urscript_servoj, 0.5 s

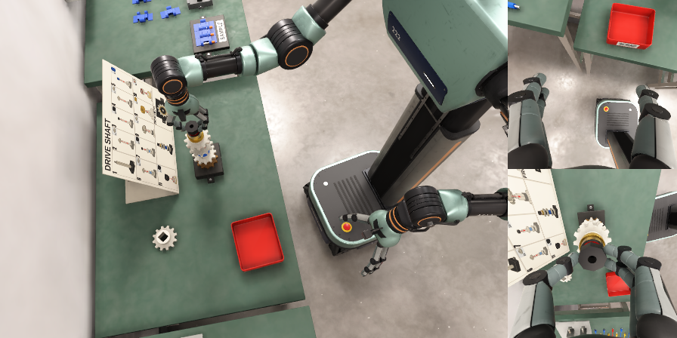R joints 47 -4 58 -3 -104 -165, 639 -196 265, 0 1 -100, -98 21 0, 34, tips 0 -27 146, 12 24 146, -12 24 146. L joints -40 24 138 9 -67 109, 331 280 203, 50 0 -87, 0 -100 0, 126, tips 0 75 145, 12 -74 147, -12 -74 147. Torso joints 858. Base. Camera 584 381 1155, -7 -39 -92, -94 34 -7
servoj([0.8164, -0.0778, 1.0093, -0.0490, -1.8222, -2.8844]) # right
rq_move(185) # right
set_thumb([0.000, -0.027, 0.146]) # right
set_index([0.012, 0.024, 0.146]) # right
set_middle([-0.012, 0.024, 0.146]) # right
servoj([-0.6900, 0.4167, 2.4153, 0.1547, -1.1763, 1.9026]) # left
rq_move(0) # left
set_thumb([0.000, 0.075, 0.145]) # left
set_index([0.012, -0.074, 0.147]) # left
set_middle([-0.012, -0.074, 0.147]) # left
set_torso([0.858])
set_base([0.000, 0.000, 0.0000])

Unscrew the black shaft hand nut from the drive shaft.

servoj([0.8164, -0.0789, 1.0082, -0.0575, -1.8249, -2.1368]) # right
rq_move(161) # right
set_thumb([0.000, -0.033, 0.145]) # right
set_index([0.012, 0.030, 0.146]) # right
set_middle([-0.012, 0.031, 0.146]) # right
servoj([-0.6888, 0.4178, 2.4143, 0.1560, -1.1766, 1.9033]) # left
set_base([0.000, 0.000, -0.0003])
